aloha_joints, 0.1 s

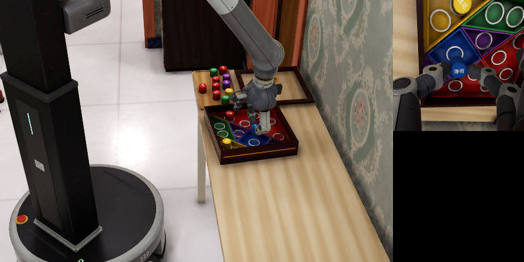R joints 85 72 20 76 -32 47 -129, 278 -565 776, 8 12 -99, 57 81 14, 24, tips 0 -24 176, 30 95 176, 0 23 178, -30 94 176. Torso joints 871. Base. Camera -956 -1279 1814, 63 49 -60, 61 -79 0
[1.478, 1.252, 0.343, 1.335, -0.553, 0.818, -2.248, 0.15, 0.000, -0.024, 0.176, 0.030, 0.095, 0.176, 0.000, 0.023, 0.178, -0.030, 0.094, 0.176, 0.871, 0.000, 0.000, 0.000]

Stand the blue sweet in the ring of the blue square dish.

[1.475, 1.259, 0.341, 1.330, -0.553, 0.814, -2.245, 0.06, 0.000, -0.014, 0.173, 0.030, 0.095, 0.176, 0.000, 0.009, 0.174, -0.030, 0.094, 0.176, 0.871, 0.000, 0.000, -0.001]
